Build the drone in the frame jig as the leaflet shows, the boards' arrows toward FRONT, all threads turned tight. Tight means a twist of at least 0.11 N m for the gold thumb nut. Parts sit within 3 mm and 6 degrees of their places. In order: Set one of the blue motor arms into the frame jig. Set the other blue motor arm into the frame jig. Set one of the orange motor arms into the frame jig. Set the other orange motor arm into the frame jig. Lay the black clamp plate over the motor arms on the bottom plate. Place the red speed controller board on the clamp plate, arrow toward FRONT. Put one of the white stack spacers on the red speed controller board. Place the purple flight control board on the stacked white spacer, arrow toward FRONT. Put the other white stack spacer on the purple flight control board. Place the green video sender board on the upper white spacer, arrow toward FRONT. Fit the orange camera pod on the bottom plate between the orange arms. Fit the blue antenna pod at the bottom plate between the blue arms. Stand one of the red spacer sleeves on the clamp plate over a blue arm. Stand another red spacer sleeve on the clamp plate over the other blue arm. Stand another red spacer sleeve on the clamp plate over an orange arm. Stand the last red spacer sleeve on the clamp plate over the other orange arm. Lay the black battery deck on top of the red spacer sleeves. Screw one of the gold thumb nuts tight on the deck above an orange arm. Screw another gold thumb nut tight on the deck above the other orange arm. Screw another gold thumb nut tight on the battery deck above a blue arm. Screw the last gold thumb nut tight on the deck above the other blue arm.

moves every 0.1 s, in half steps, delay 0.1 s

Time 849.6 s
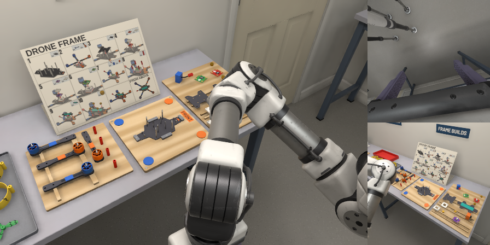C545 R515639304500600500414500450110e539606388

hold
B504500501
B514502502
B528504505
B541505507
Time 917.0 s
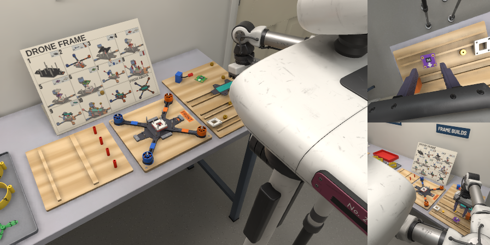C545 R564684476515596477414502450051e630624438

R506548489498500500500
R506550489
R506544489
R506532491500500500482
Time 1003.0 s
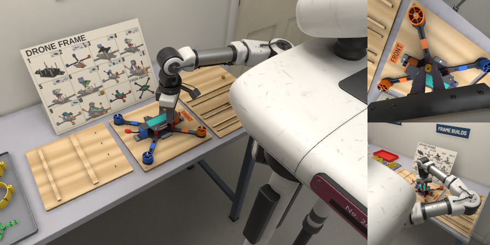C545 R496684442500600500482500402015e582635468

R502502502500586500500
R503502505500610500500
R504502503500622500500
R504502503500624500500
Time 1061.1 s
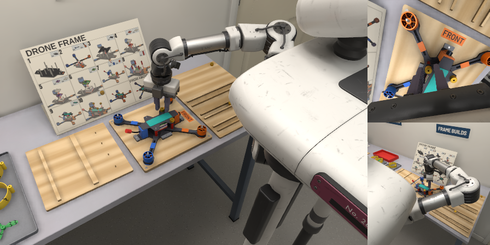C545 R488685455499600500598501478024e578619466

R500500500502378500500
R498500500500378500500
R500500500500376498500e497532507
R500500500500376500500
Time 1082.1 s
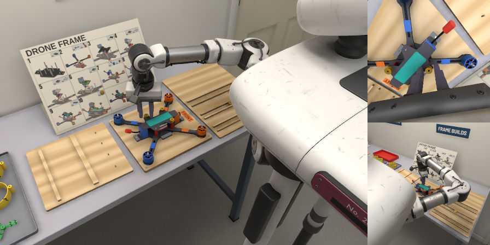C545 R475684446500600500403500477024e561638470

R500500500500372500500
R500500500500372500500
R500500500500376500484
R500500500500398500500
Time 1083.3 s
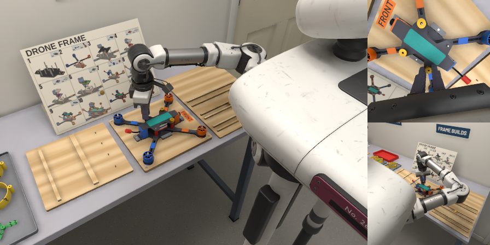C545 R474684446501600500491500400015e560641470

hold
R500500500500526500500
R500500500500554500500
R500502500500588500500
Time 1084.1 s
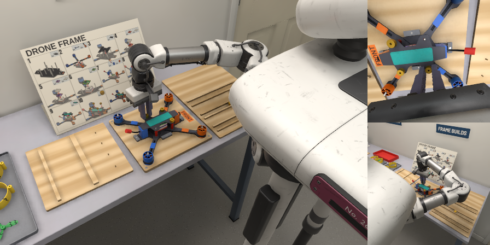C545 R475684446500600500412500453015e561637470

R500502500502628500500
R500502500500628500500e502486498
R500502500500628500500
R500502500500628500500
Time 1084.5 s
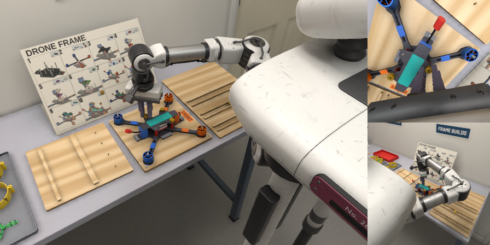C545 R475684446500600500404500529015e561634470

R500502500502628500500
R500502500502628500500e502484498
R500502500502628500500
R500502500500628500500
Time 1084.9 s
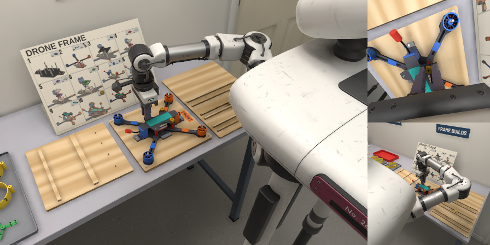C545 R475684446500600500463500593015e562631469

R500502500500628500500
R500502502502628500500
R500502502502628500500
R500502502502628500500
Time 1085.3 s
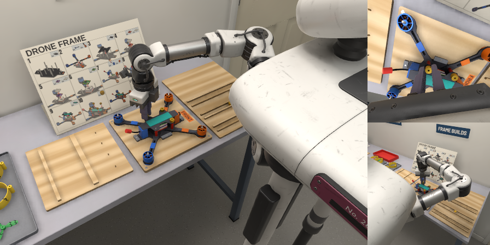C545 R475684446500600500549500587015e562626468

R500502502500628500500
R500502502500628500500
R500500502502628500500
R500500502502628498500e498472491
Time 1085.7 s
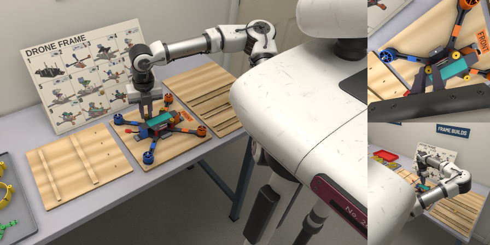C545 R474684446500600500600500505015e562618466

R502502502500624498500
R502500502500602500500
R502500502502572500510
R500500500500518500500
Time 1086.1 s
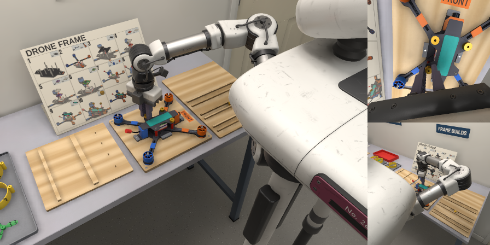C545 R474684446500600500579500439014e562613465

R500500500500464498500
R500500500500416500500
R500500500500388500500
R500500500500376500500
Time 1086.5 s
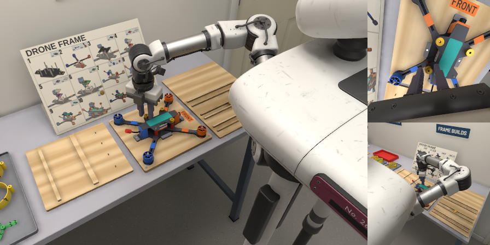C545 R475684446500600500598500481025e562617466

R500500500500372500500
R500502500500372500500
R500500500500372500500e498534508
R500500500500372500500
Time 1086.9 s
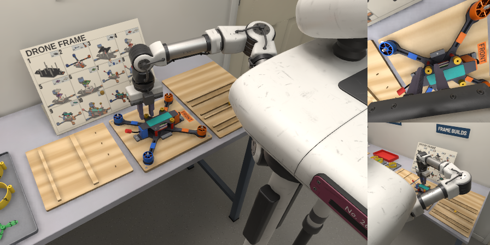C545 R475684446500600500577500564025e562623468

R500500500500372500500
R500500500498372500500
R500500500498372500500
R500500500500372500500
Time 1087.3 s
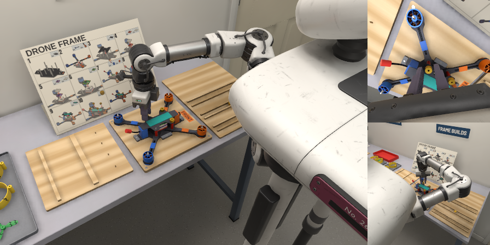C545 R475684446500600499498501600025e562628469

R500500500500372500500
R500500500500374500500e495526503
R500500500500374500500
R498500500500372500500
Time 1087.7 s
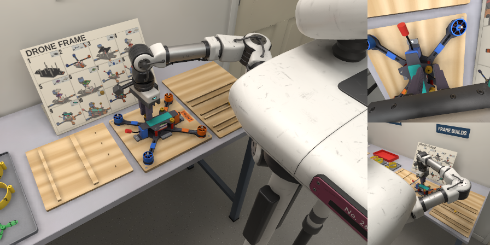C545 R475684446500600500421500561025e562633469

R500500500500372500500
R500500500500372500500
R500502500500372500500
R500502500500372498500
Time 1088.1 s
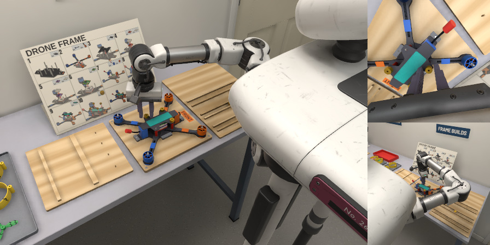C545 R475684446500600500403500477025e561637470

R500500500498372498500
R500500500498372500500
R500500500498376500484e496522501
R500500500500398500500
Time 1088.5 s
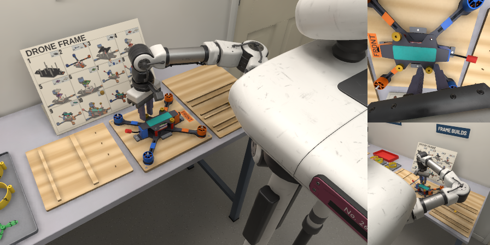C545 R475685446500600500457500410025e561640470

R498500500500424500500
R500500498500458500500
hold
R500500500
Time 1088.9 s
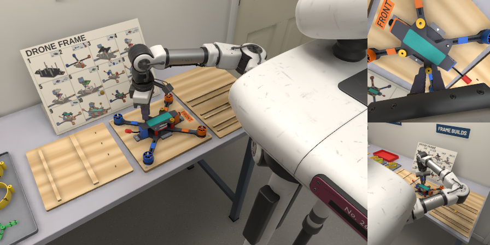C545 R475685446500600500491500400015e560641470

hold
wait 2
R500500500500524500500
R500500500500554500500
R500500500502588500500
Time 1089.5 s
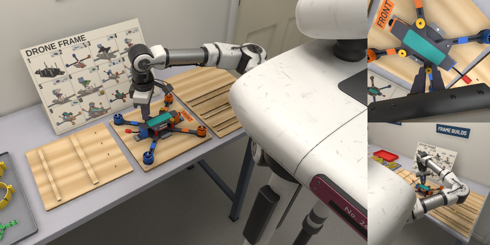C545 R475685446500600500480500402015e560641470

R500500500502610500500
R500500500500624500500
R500500500500628500500
R500500500500628500500e504492501
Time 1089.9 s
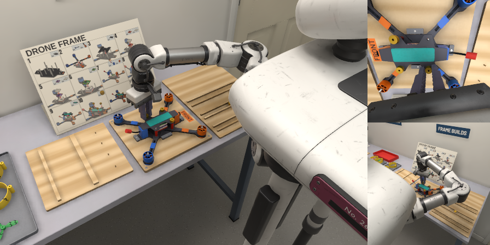C545 R475685446500600500424500435015e561638470

R500500500502628500500
R500500500502628500500
R500500500500628500500
R500500500500628500500
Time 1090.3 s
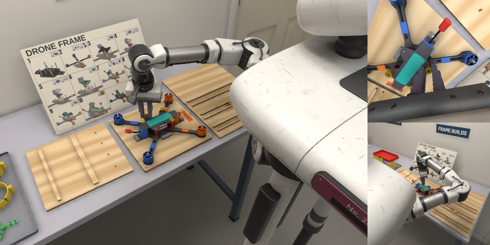C545 R475685446500600500404500529015e561635470

R500500500500628500500
R500500500502628500500
R500500500502628500500
R500500500502628500500
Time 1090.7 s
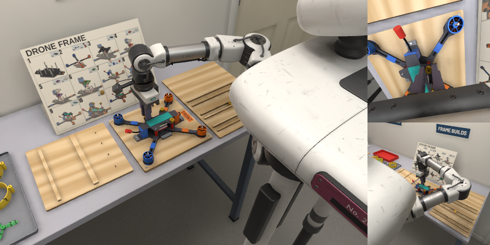C545 R475685446500600500453500588015e562632469

R500500502500626500500
R500500502500626500500
R500500502502628500500
R500500502502628500500
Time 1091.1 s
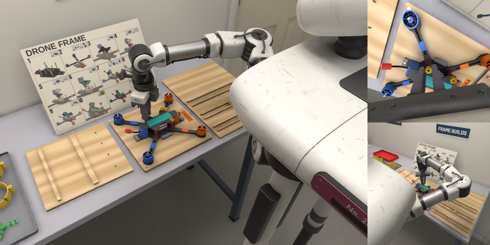C545 R475685446500600499538500592015e562627469

R500500502502628500500
R500500502502628500500
R500500502502628498500
R502500502500628498500
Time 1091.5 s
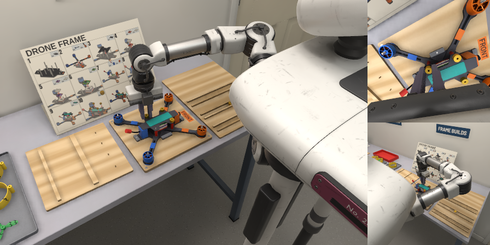C545 R474685446500600500599500517015e562619467

R502500502500624500500
R502500502502604500500
R502500502502572498510
R502500502500518498509e498500498
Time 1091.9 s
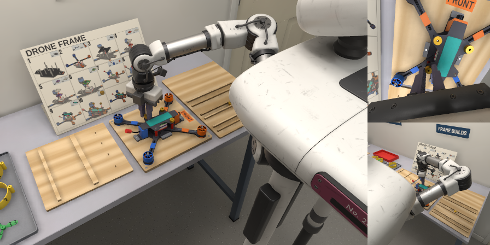C545 R474685446500600500585500448015e562614465

R502500502500464500500
R500500500500416500500
R500500500500388500500
R498500498500376500500
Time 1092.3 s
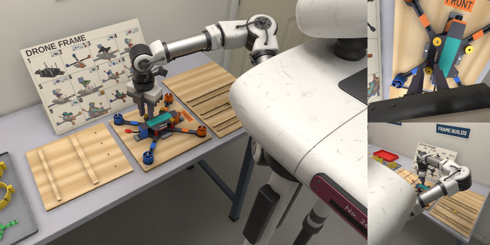C545 R475685446500600500592500460024e562616466

R500500500500372500500
R500500500500372500500e498538510
R500500500500372500500
R500502500500372500500
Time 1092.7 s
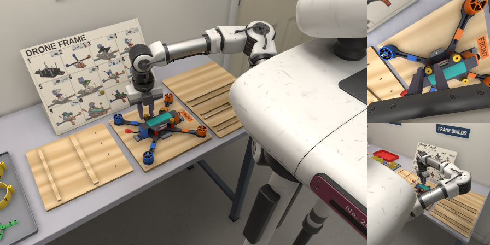C545 R475685446500600500583500555024e562624468

R500500500500372500500
R500500500500372500500
R500500500498372500500
R500500500498372498500
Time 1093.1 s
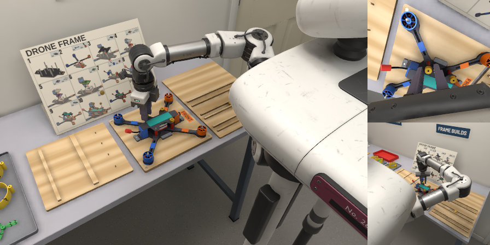C545 R475685446500600500509500600024e562629469

R500500500500374500500e495526503
R500500500500372500500
R500500500500372500500
R500500500500372500500
